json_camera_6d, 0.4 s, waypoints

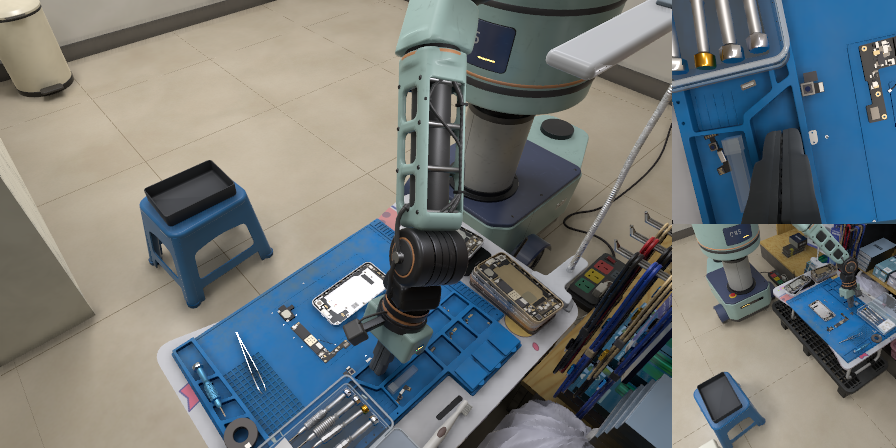R 58 231 702, -25 82 52, -64 -54 55, 0. Camera 1083, -1 -70 -71
{"arm": {"position": [0.058, 0.231, 0.702], "rotation": [-0.730, 0.191, -0.657, -0.637, -0.541, 0.550], "gripper": 0.000}}

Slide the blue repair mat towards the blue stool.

{"arm": {"position": [0.031, 0.208, 0.724], "rotation": [-0.731, 0.191, -0.656, -0.634, -0.547, 0.547], "gripper": 0.000}}
